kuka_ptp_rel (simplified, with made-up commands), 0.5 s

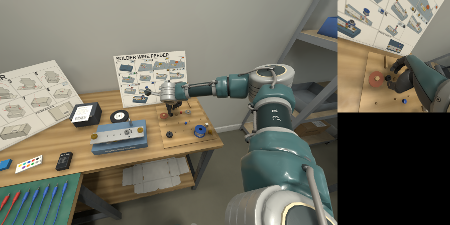R joints 99 59 -117 101 51 -72 100, 577 -334 46, 1 0 -100, 70 -72 1, 30, tips 15 24 124, 23 69 125, 6 69 125, -10 40 66, -22 39 60. Torso joints 608. Base. Head -31 44. Camera 124 -47 553, 61 -37 -70, -52 -86 0

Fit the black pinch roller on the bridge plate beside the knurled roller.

PTP_REL {A1 -3.17, A2 -1.10, A3 -0.32, A4 -1.43, A5 -2.06, A6 1.28, A7 2.16}
GRIP(30.2)
